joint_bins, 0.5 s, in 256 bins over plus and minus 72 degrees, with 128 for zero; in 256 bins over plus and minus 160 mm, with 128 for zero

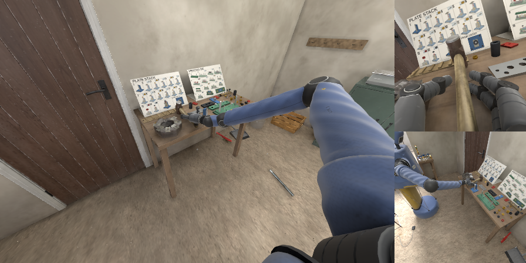R joints 97 44 -127 100 14 -27 -150, 1013 -151 838, 85 43 -30, 32 -88 -36, 34, tips 0 -29 175, 15 28 177, -15 26 176. Torso joints 549. Base. Head -14 38. Camera 140 -26 1377, 76 -19 -62, -24 -97 0

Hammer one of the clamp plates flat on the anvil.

128 128 128 128 128 128 128 53 128 134 127 128 123 128 128 121 129 128 128 128 128 128 128
